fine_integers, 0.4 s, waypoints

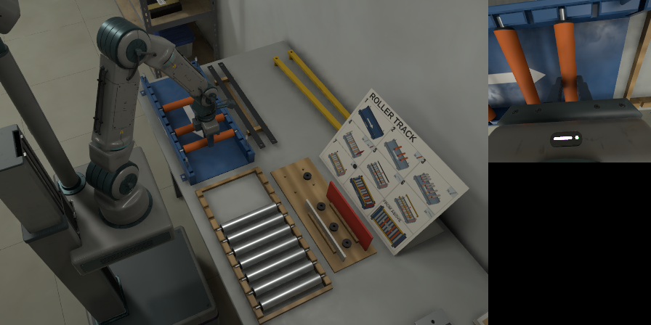R 391 140 854, 0 0 -100, 2 -100 0, 27. Base. Camera 110 -785 1967, 25 56 -79, 91 -41 0
39068,13954,85395,31405,250,22,2729,0,0,0

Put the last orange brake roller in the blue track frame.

39069,13970,85044,31408,272,67,1428,-1,1,-5
